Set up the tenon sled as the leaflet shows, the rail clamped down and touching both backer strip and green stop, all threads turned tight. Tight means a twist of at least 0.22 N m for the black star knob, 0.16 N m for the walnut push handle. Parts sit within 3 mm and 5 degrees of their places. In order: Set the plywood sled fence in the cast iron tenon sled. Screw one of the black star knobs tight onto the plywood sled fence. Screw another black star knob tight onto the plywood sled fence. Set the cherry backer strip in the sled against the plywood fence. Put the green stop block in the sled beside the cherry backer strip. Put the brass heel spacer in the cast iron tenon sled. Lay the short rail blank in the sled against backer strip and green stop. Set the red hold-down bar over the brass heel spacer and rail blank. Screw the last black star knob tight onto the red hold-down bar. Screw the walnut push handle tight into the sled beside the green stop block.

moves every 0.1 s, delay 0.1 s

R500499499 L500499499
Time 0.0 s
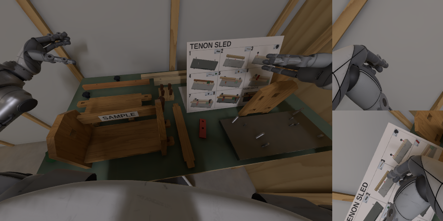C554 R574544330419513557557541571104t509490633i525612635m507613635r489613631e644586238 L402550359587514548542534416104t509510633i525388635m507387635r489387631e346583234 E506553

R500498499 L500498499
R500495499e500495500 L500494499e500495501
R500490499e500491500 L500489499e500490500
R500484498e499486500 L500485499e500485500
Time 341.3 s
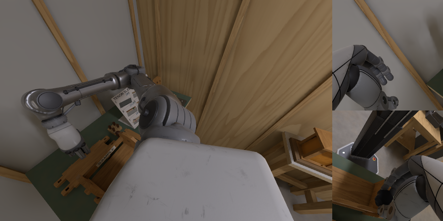C546 R406615304475597504571521433026t515529634i526572636m507571635r489547560e460571377 L334598226471591529566541437032t515473634i525425635m507426635r489425631e409593125 E419546

Rt503540482 B474463500
Rt503540482 B470457499
Rt503540482 B467451499
Rt503540482 B464447500
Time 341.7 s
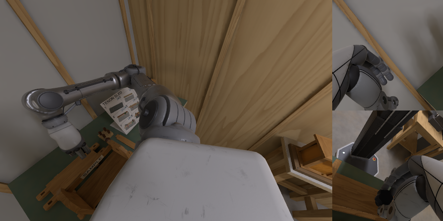C546 R406615303475597504571521433026t515529634i526572636m507571635r489547560e457570374 L334597226471591528566541437032t515473634i525425635m507426635r489425631e405593121 E419546

Rt503540482 B462444500
Rt503540482 B461443499
Rt503540482 B462443499
Rt503540482 B463445499
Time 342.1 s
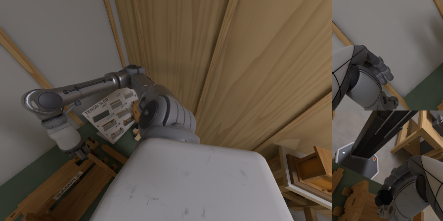C546 R405615303475597504571521433026t515529634i526572636m507571635r489547560e458571376 L333597225470591528566541437032t515473634i525425635m507426635r489425631e407593123 E419546

Rt503540482 B465448499
Rt503540483 B468453499
Rt503540483 B472458500
Rt503540483 B476465500
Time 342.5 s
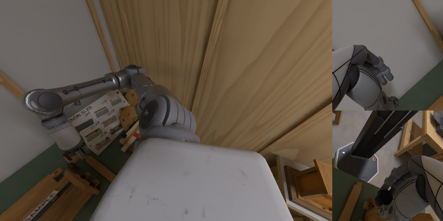C546 R405615303475597503571521433026t515529634i526572636m507571635r489547560e457571375 L333597225470591528566541437032t515473634i525425635m507426635r489425631e406593122 E419546

Rt503540482 B481473500
Rt503540482 B488482499
Rt503540483 B494490499
Rt503540483
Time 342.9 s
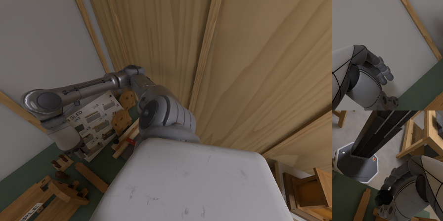C546 R404615302474597503571521433026t515529634i526572636m507571635r489547560e456571374 L333597225470591528566541437032t515473634i525425635m507426635r489425631e406593122 E419546

Rt503540483
Rt502540483
Rt502540483
Rt502540483
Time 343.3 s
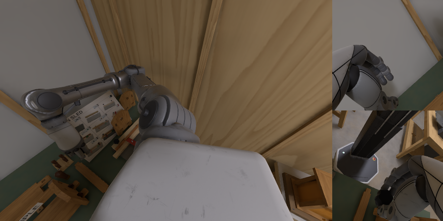C546 R405615303475597504571521433026t515529634i526572636m507571635r489547560e459571376 L334598226471591528566541437032t515473634i525425635m507426635r489425631e407593124 E419546

Rt502540483
Rt502540483
Rt502540483
Rt502540483
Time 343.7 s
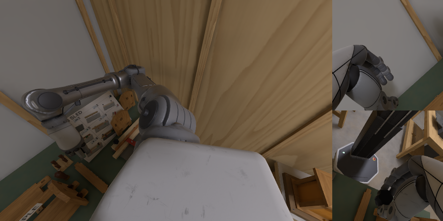C546 R405615303475597503571521433026t515529634i526572636m507571635r489547560e458571375 L333598225471591528566541437032t515473634i525425635m507426635r489425631e407593123 E419546

Rt502540483
R502500500t502540483m499481492
R504503503501500499500t502540483
R506508507503499498500t502540483
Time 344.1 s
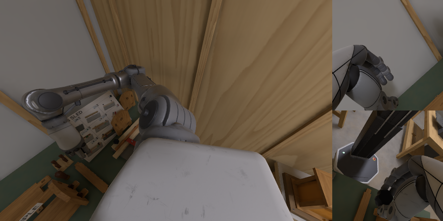C546 R406615304475597504571521433026t515529634i526572636m506571635r489547560e458571376 L333597225470591528566541437032t515473634i525425635m507426635r489425631e407593123 E419546

R510517513505498496500t502540483
R515525518507498495500t502540483
R519534525509497493500t502540483
R522539530511496491500t502540483
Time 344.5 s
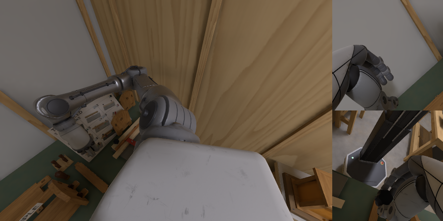C546 R410624310481598511574522437026t515529634i525572636m506571635r489547560e461572376 L333598225471591528566541437032t515473634i525425635m507426635r489425631e407593123 E419546

R525543533511496490500t501540483
R526543535509496490500t501540483
R527541537504495492500t501540483
R528538539498494494500t501540483
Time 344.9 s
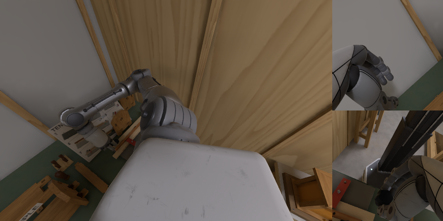C546 R422645327495597522582517445026t515529634i525572636m506571635r489547560e469577378 L333598225471591528566541437032t515473634i525425635m507426635r489425631e407593123 E419546

R530534541491494495500t501540483
R529531540487495497500t501540483
R523530532488496498500t501540483
R516527521491497499500t501540483
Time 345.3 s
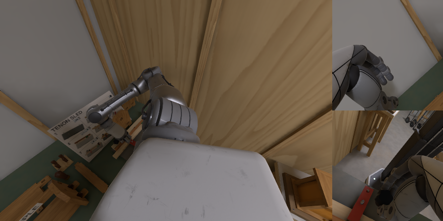C546 R433659343499600506586504450026t515529634i525572636m506571635r489547560e482576381 L333597225470591528566541437032t515473634i525425635m507426635r489425631e406593123 E419546

R508521510496498500500t501540483
R503515503499499500500t501540483
R501507499t500540483
Rt500540483
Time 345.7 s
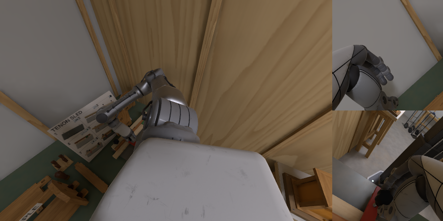C546 R435667346500600502587501451026t515529634i525572636m506571635r489547560e484579381 L333598225471591528566541437032t515473634i525425635m507426635r489425631e407593123 E419546

Rt500540483
Rt500540483
Rt500540483
Rt500540483
R500499498t500540483
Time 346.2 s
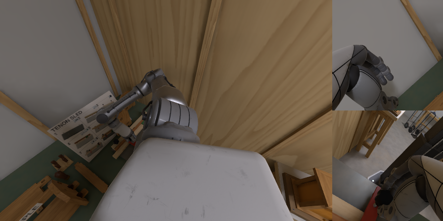C546 R435666346500600502587501451026t515529634i525572636m506571635r489547560e484579381 L333598225471591528566541437032t515473634i525425635m507426635r489425631e407593123 E419546

Rt500540483
Rt500540483
Rt500540483
Rt500540483
Rt499540483
R501501499t499540483
R501504499t499540483
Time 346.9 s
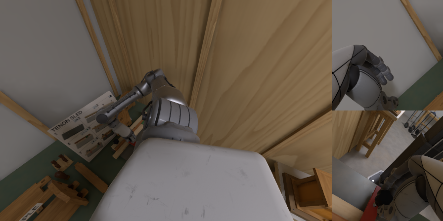C546 R435667346500600502587501451026t515529634i525572636m506571635r489547560e484579381 L333598225471591528566541437032t515473634i525425635m507426635r489425631e407593123 E419546

R501507499t499540483
R501507499t499540483
R501505499t499540483
Rt499540483
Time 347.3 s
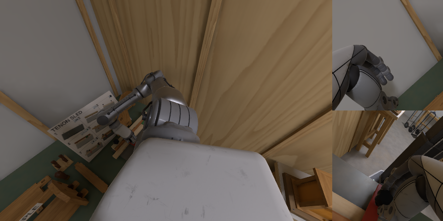C546 R435670346500600502587501451026t515529634i525572636m506571635r489547560e484581380 L333598225471591528566541437032t515473634i525425635m507426635r489425631e407593123 E419546

Rt499540483
Rt499540483
Rt499540483
R501500499t498540483
R501502499t498540483
R501503499t498540483
R501503499t498540483
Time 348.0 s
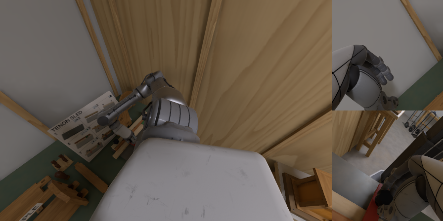C546 R435671346500600502587501451026t515529634i525572636m506571635r489547560e484582380 L333598225471591528566541437032t515473634i525425635m507426635r489425631e407593123 E419546

R501502499t498540483
Rt498540482
Rt498540482
Rt498540483
